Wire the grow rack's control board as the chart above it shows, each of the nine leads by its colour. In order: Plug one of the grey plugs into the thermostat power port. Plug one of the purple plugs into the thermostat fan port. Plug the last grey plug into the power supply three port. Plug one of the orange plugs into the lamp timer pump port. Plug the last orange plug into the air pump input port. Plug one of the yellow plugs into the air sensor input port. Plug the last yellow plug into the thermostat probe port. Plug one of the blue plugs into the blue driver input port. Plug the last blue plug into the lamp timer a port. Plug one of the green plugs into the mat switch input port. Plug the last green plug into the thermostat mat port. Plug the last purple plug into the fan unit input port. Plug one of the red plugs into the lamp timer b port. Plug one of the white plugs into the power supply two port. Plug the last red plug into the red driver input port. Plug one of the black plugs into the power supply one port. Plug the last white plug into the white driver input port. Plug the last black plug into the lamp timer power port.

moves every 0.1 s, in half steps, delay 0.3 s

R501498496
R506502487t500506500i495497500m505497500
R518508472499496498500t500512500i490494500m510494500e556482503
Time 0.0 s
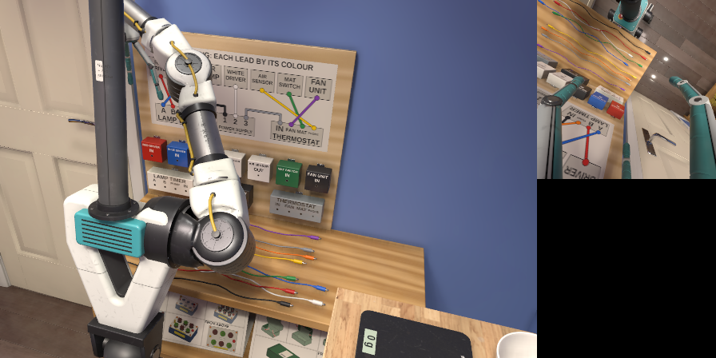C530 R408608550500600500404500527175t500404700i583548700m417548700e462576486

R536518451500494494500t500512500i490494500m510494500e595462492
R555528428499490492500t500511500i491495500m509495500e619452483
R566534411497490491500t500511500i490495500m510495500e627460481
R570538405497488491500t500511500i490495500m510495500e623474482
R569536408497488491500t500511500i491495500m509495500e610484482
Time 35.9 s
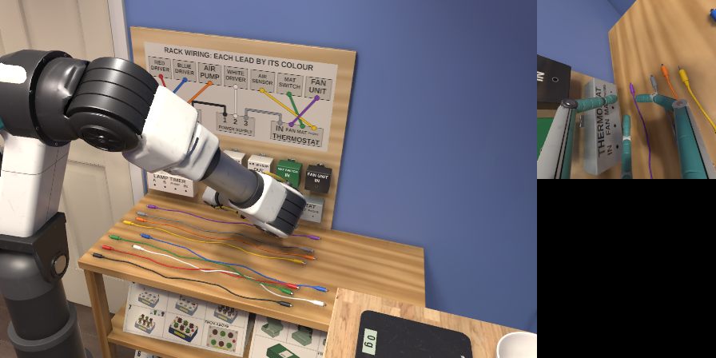C530 R534702531569567526437574477036t500476699i522512699m479513699e511624431

R524554513t500505500i496498500m504497500
R508532508500500500500t500505500i497498500m504498500
Rt500505500i497498500m504498500
R498502499t500505500i497499501m504498500
R499502496t500505500i496500501m504499501
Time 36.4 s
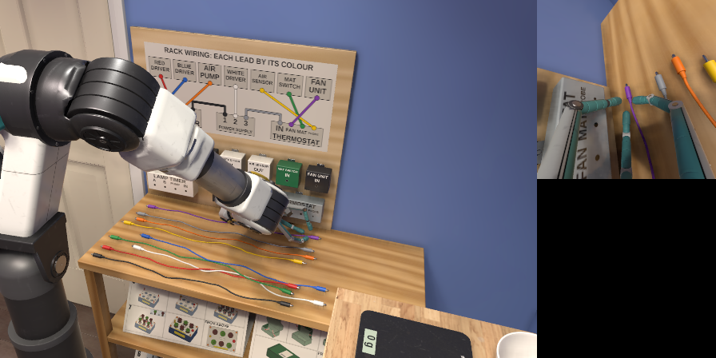C530 R543717536570567525437575478024t500483699i517510699m484509699e503628437

Rt500505500i496500500m504499500
Rt500505500i495499500m504499500
Rt500505500m505498500
Rt500505500i496500500
R497494497t500505500i496499500m504499500
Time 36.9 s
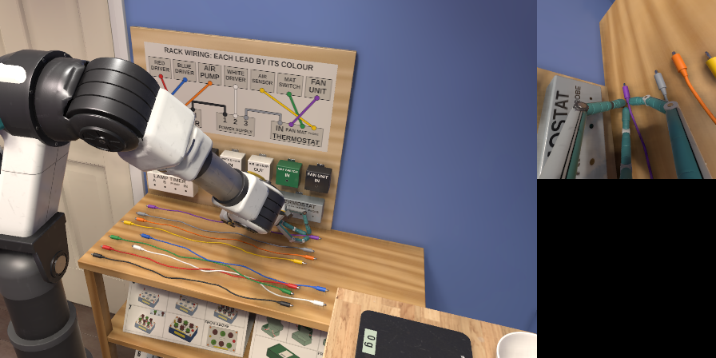C530 R544719537570567525437575478008t500492699i511505699m491504699e501628438

R497490495t500506500m505498500
R495484489t500506499i495499500
R493480481i495498500m506496499
R491480469i494497500m507495499
R487484462i493496499m508495498
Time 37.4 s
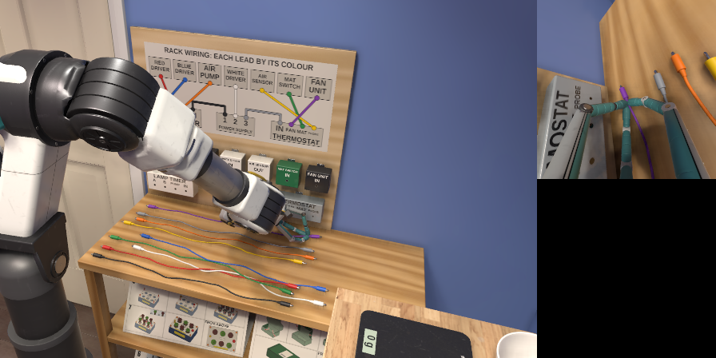C530 R543719536570567525437574478001t500496700i509504700m493504700e501628438

R487480464i492496499
R489476470t500503499i494497498m506496497
R493480481t500510496i487493494m514492494
Rt500516493i480489490m522487489
Rt500520491i475486487m527484486
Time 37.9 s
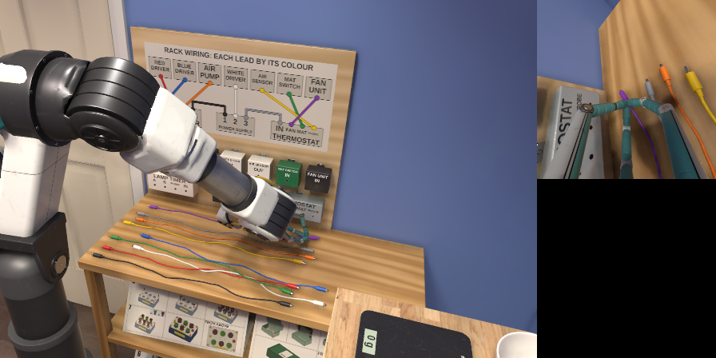C530 R542715530570567525437574478000t500497701i507504702m494504702e506628432

hold
hold
hold
hold
R519496493502504500500
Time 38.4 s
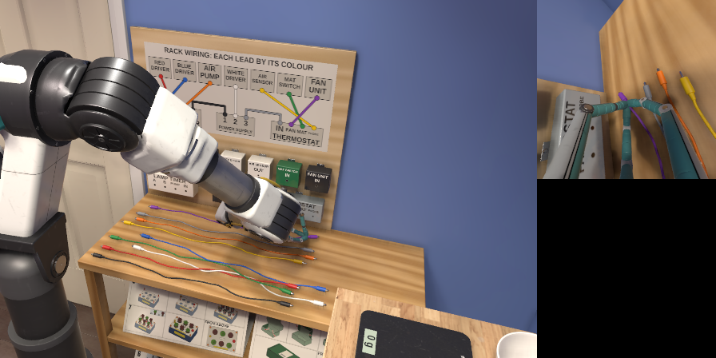C530 R541713528570567525437574478000t500498700i506504701m495504701e509627430

R542496488502510500500
R572496481500516500500
R587496478500518500500
R597494475500520500500
R600494472500520500500
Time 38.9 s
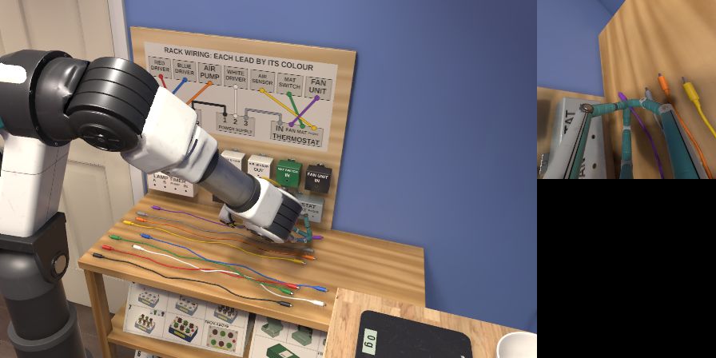C530 R546713527571566523436575481000t500498700i506504701m495504701e509627429

R603492474500520500500
R601496474500520500500
R597500475500518500500
R592508479500516500500
R578516482
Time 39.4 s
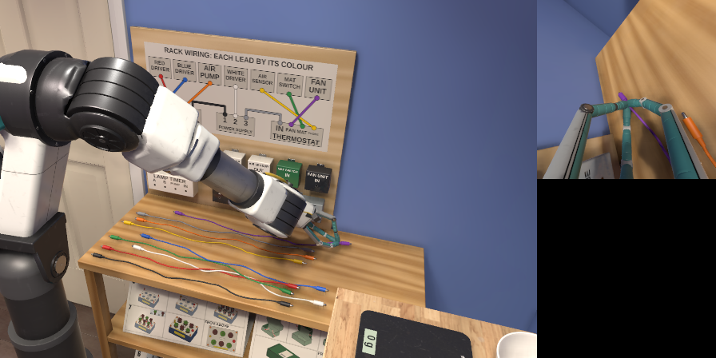C530 R568713521574567511434574490000t500498700i506504701m495504701e511624431

R563522487500506500500
R545520490
R531516493
hold
hold
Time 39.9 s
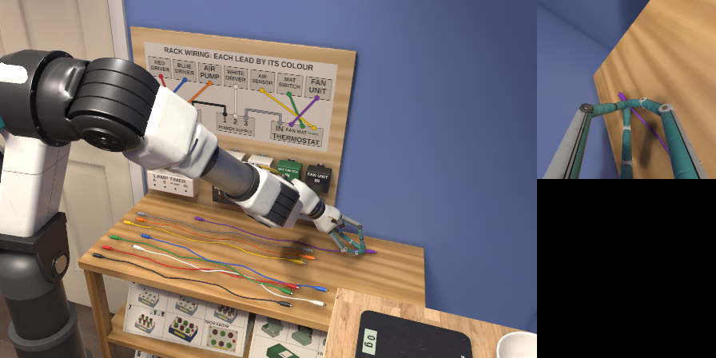C530 R585716518574567504433574496000t500498700i506504701m495504701e508623437

Rt500516493i480488490m522487489
Rt500514495i482490492m519488491
Rt500509497i488493495m514491494
hold
Rt500502498i494497496m507496496
Rt500487499i507504498m493504498
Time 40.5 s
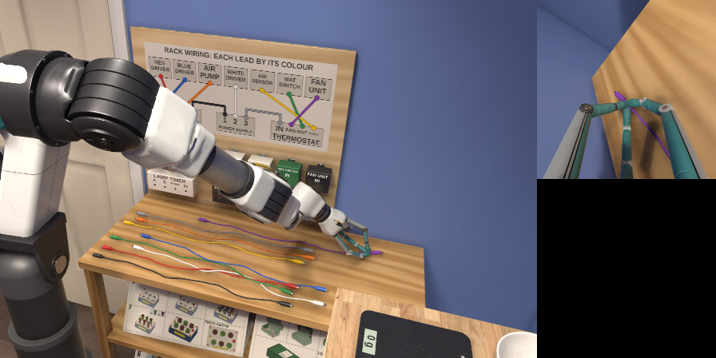C530 R590719517574567504433574496000t500498700i506503701m495504701e504624441

Rt500477499i516510498m483509498
Rt500478500i517511500m482511499
R497496497i515510501m482511500
Ri511509501m487510501
Ri510509501m489509501
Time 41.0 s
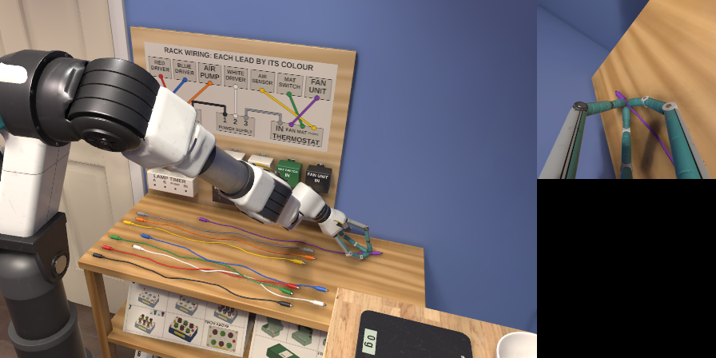C530 R590719517574567504433574496013t500485699i511505698m490505699e504624441

Ri509509502m491509502
R495500497m492509503
R495500497500500500500i507509503m493509503
R495494497i507509503m494509503
R495486495i506509503m495509503
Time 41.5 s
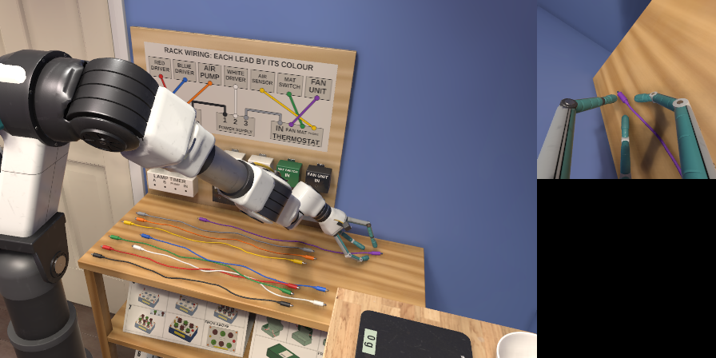C530 R590718517574567504433574496040t500473699i523511697m476511697e504623441

R495472495m496509503
R497454495
R497430497i500502500m500503500e553470463
R493414497i495495499m505495499
R462428497i494494498m506493498
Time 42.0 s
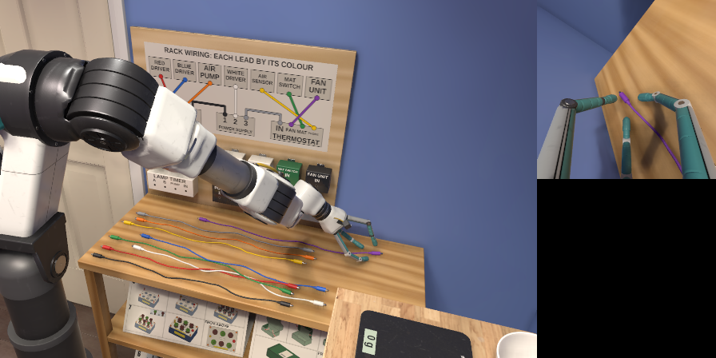C530 R590716517574567504433575496050t500473699i528518701m471518701e507623439

R426454499500500500500i495494499
R389472499m502497499
R369476502
R360476500500498500500
R358476500
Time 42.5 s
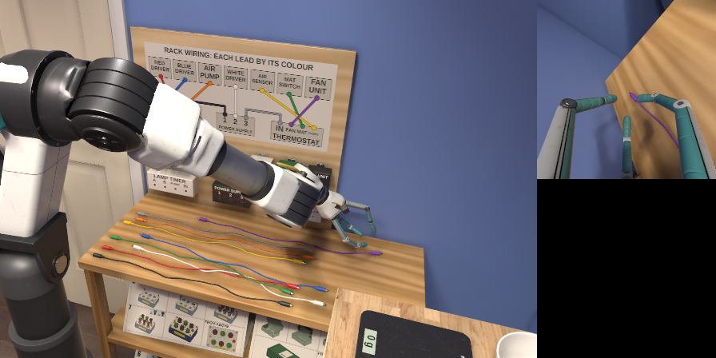C530 R585703517574567505433574496043t500473699i524515699m476515700e518618430

R358476500
R358478500
R358478500e467522518
R360478500500500498500
R371480501
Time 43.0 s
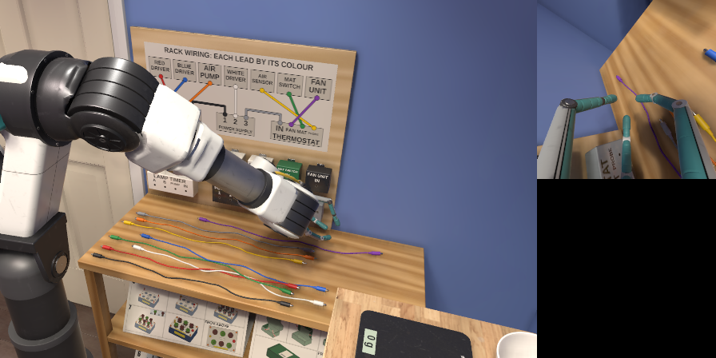C530 R558698517574567506433574496041t500473699i523513700m476514699e516622427

R386488504
R430510506
R474528510
R505534511500500500500
R512526509
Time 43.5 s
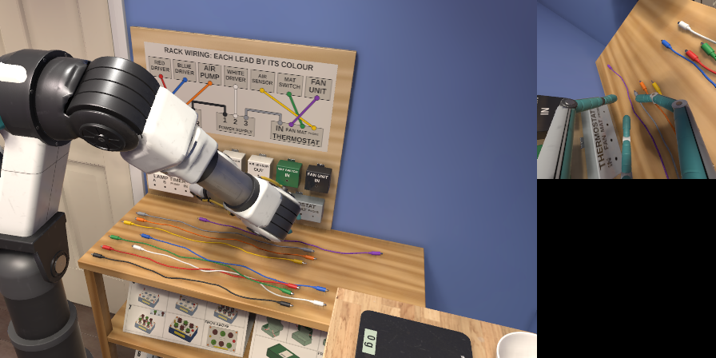C530 R526694517574566506434575495041t500473699i523513700m476514699e507627431

R509514504
hold
hold
hold
hold
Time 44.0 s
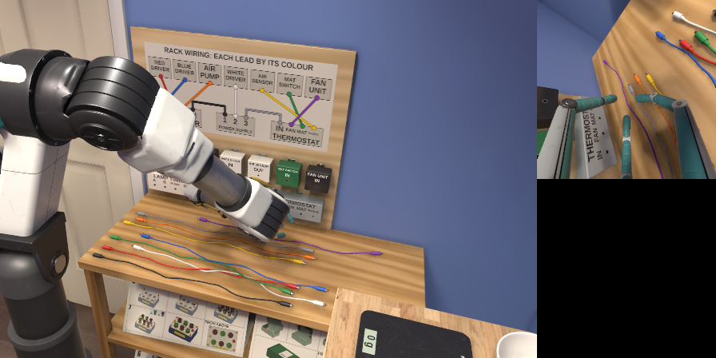C530 R524700519575566506434575495041t500473699i523513700m476514699e503629434

R521524501t500505500i496497500m504497500
R542552503
R556574503498500500500i495497500m504498500
R552578504t500504500i495498500m504498500
R538566503t500504500i495498500m504498500
R521550501t500504500i495498500m504498500
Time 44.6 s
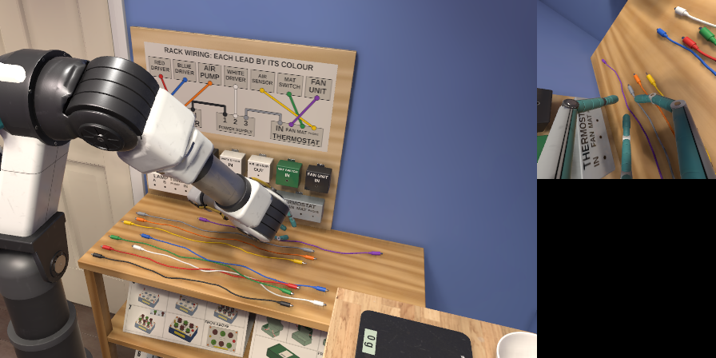C530 R528704520575566506434575495034t500477699i520511700m479512699e503629434

R506528499t500504500i496497500m504498500
R500512498t500504500i496497500m504498500
R499504496t500504500i496497500m504498500
R499502496t500504500i496498500m504499500
Rt500504500i496498500m504499501
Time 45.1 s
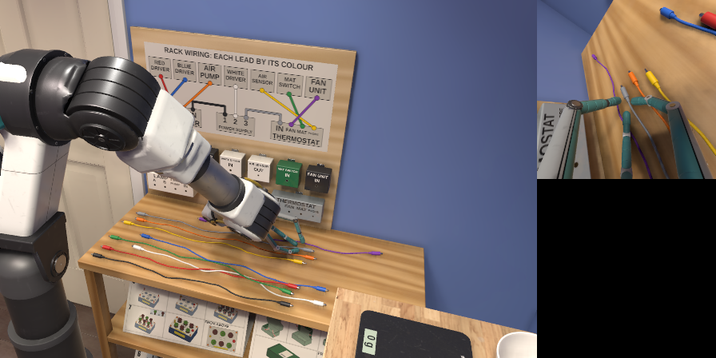C530 R536718521574567505434575495020t500483699i513508700m485508699e498631436

R499500496t500504500i496499500m503500501
Rt500504500i496499500m504500501
R497498497t500504500i496498500m505499500
R498496499t500504500i495498500
R498492499t500504500i495498500m506499500
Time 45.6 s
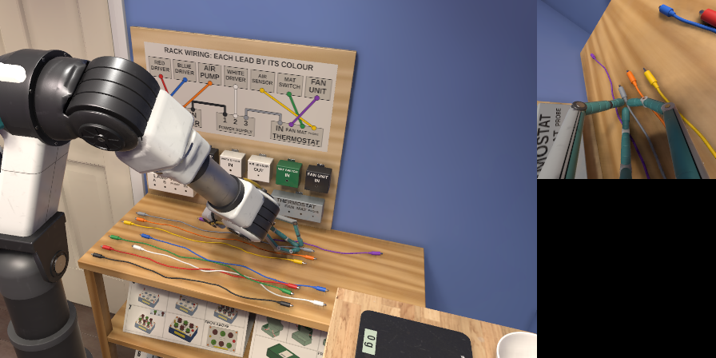C530 R536719521574567506433574495006t500489699i507503699m491503699e498631436

R498484499t500505500i494498499m506499500
R498476499t500505500i493497499m507498499
R493464497t500506500m508497499
R491454498500498500500t500507499m508496498
R489448498t500508497i489494495m511495495
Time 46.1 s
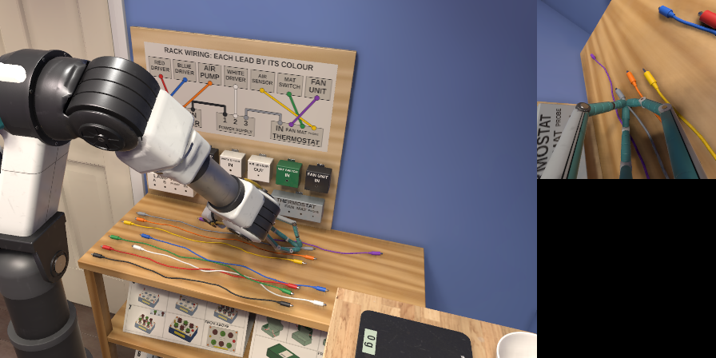C530 R535719520574567506433574495001t500494700i506502701m493503701e499631435

R489448498t500514494i480489491m519490491
R491462498t500519491i473485486m526485487
Rt500520491i473484486m526485487
R498492499
hold
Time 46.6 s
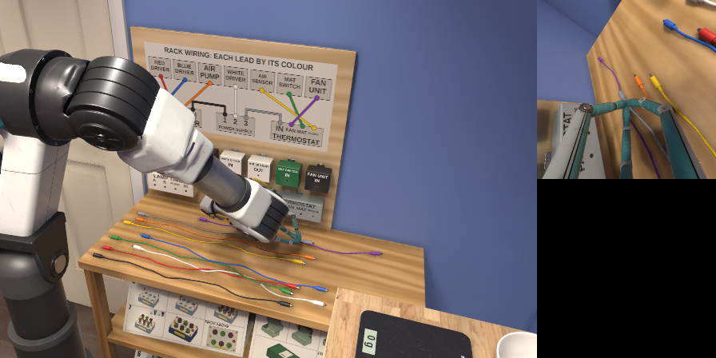C530 R534710520574567506433574494000t500496700i505503702m494503701e503629433

hold
hold
R492486494501492498500t500526488i464479479m535479480
R487474487503480497500t500530485i458476474m540476475
R480462478505466495500t500531484i458475473m541476474
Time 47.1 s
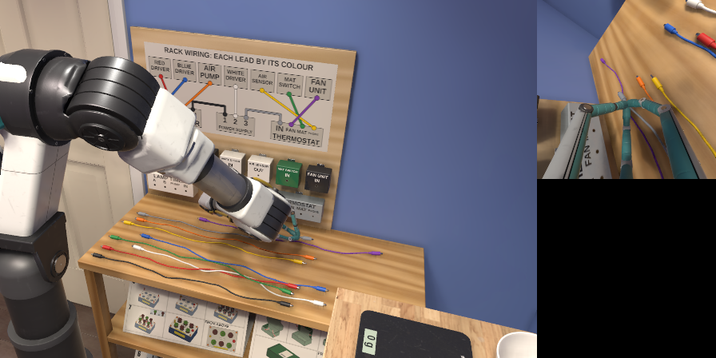C530 R534708520574567506433574494000t500498699i505503702m495503701e504629433

R476458475505456495500
R470460476504450493500e572462432
R467466481504446493500
R466476487506444492500
R466484494506444492500t500529486
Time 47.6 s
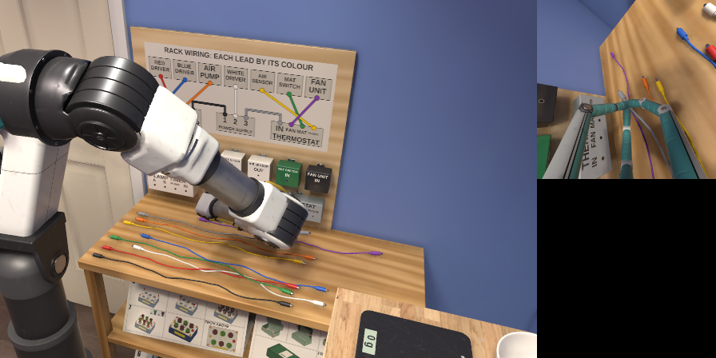C530 R530701518573565523438576483000t500500698i505504702m495504701e512627425

R465490498506444492500
R464496502506446492500
R466498502507444494500
R466500506507444494500
R471502509507446494500
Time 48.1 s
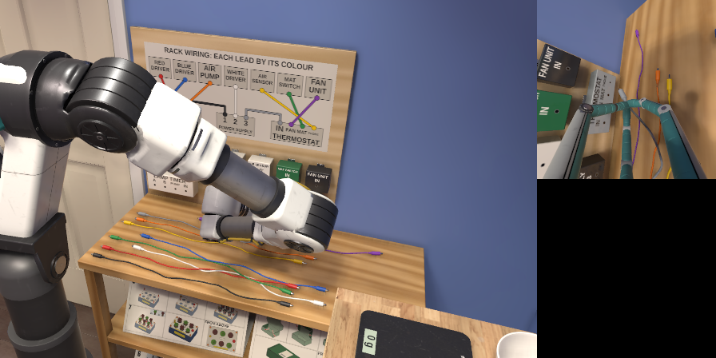C530 R523697518562559552452580465000t500500698i505504702m495504701e524618412

R475508516506450492500
R484514526505456495500
R492520535503462495500
R500520535503472497500
R501518533501480498500
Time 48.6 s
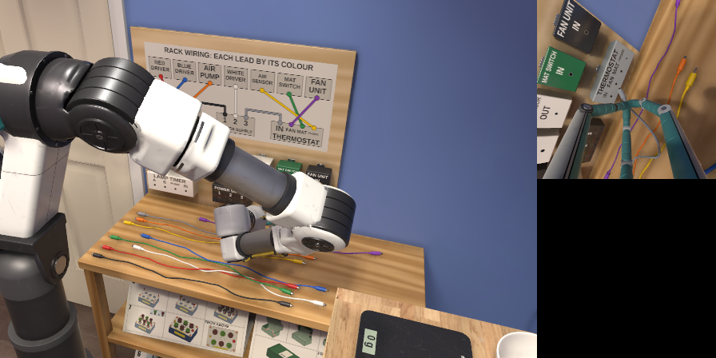C530 R515698523537553577476585453000t500500698i504504702m495503701e530611405

R501510520502488500500
hold
hold
hold
hold
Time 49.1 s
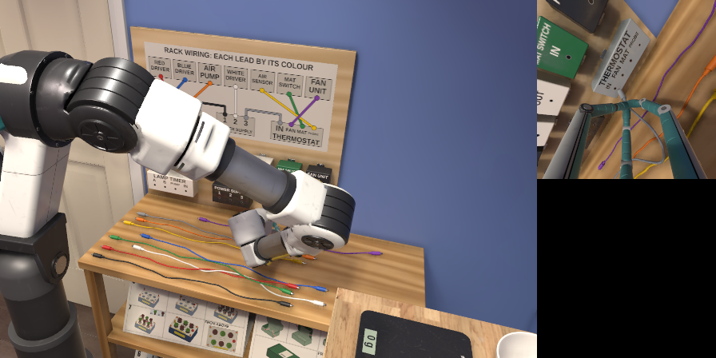C530 R514702530524551583486586451000t500500698i504504702m495503701e530611406

hold
R506492507496490501500
R511488514490480502500
R515486519490476502500
R510490518492480502500
R506494515
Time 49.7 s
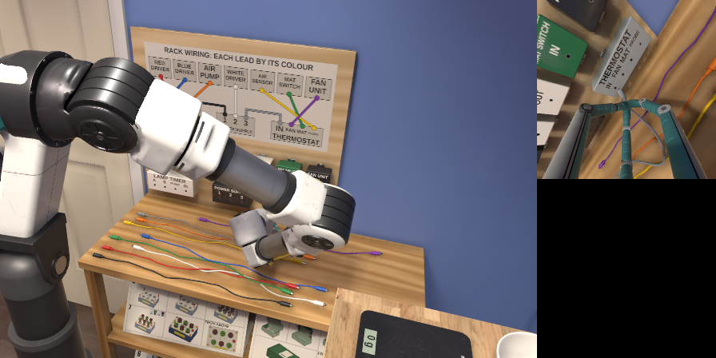C530 R514702530522551583487586450000t500500698i504504702m495503701e531611406

R503494512
R502496508498498500500
hold
hold
hold
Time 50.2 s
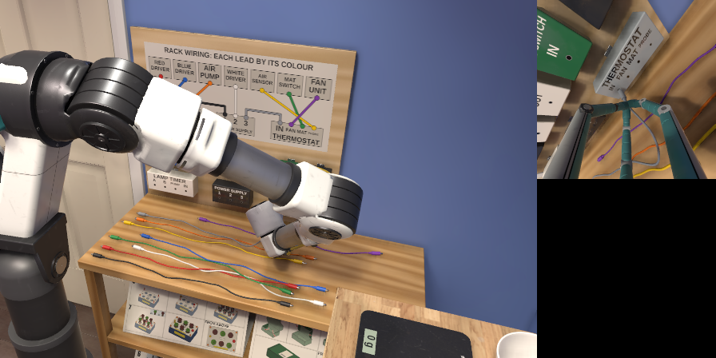C530 R516701534511556582492583445000t500500698i504504702m495503701e533606407

hold
R495494495
R494494491
R493496489500498498500
R494498493498494499500
R496498499496494499500
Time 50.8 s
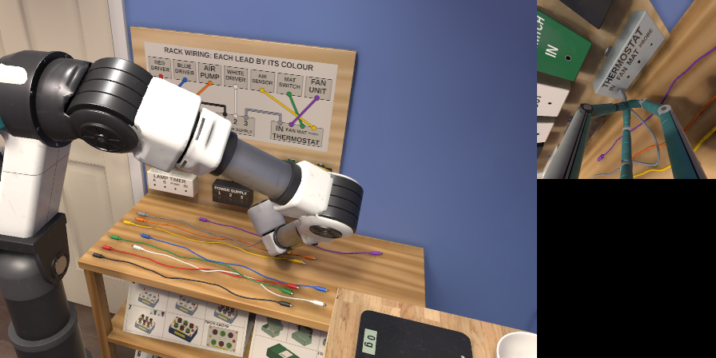C530 R516701534510557582492582444000t500501698i504504702m495504701e533606408

R499496502496494501500
R499496504
R501496506
R500496508
R498496509
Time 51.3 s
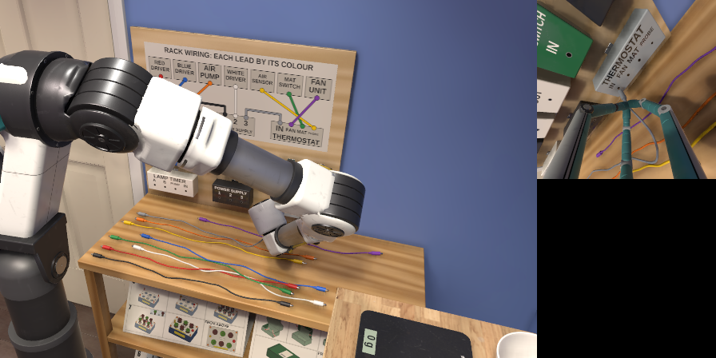C530 R515701533508558581494581442000t500500698i504504702m495503701e534605407

hold
hold
hold
hold
hold
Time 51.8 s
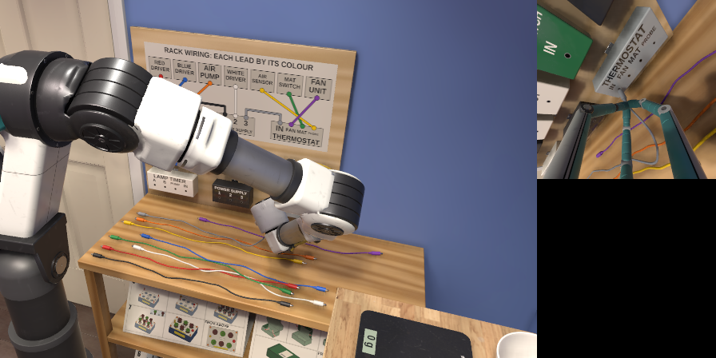C530 R516701535507559581495581442000t500501698i504504702m495504701e534605408

R499492502
R501490504
R501490506
R502490510
R503490514
R504490518
R505490521
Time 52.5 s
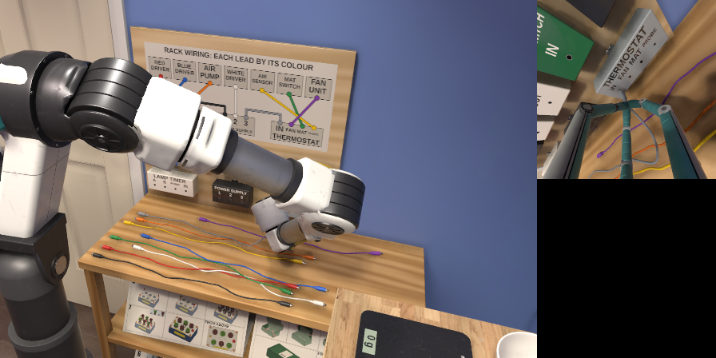C530 R516701535507559581495581442000t500501698i504505702m495504701e534604408

R505490523
R506490525
R506490527
hold
Rt500526487
